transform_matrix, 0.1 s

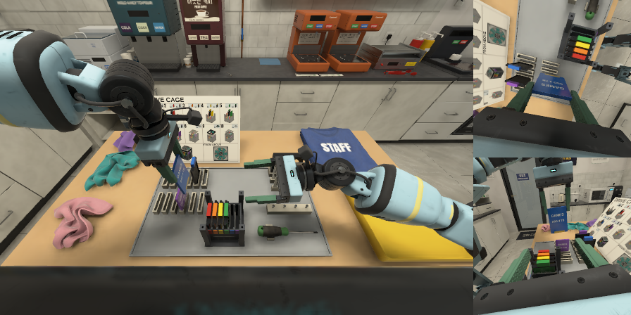R 370 -32 233, 2 99 -17, 99 1 17, 88. L 396 159 266, 8 -6 -99, -100 -1 -8, 69. Base. Head 0 46. Camera 116 0 587, 69 0 -72, 0 -100 0
right matrix: -0.167 0.986 0.023 0.370 0.169 0.005 0.986 -0.032 0.971 0.168 -0.168 0.233; gripper: 0.088
left matrix: 0.003 -0.997 0.080 0.396 -0.998 -0.008 -0.062 0.159 0.063 -0.080 -0.995 0.266; gripper: 0.069
base: 0.000 0.000 0.000
head: 0.002 0.803

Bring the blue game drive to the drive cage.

right matrix: -0.166 0.986 0.023 0.370 0.169 0.005 0.986 -0.033 0.971 0.168 -0.168 0.233
left matrix: -0.008 -0.993 0.114 0.385 -0.995 -0.003 -0.098 0.105 0.097 -0.115 -0.989 0.267; gripper: 0.060
head: 0.004 0.803
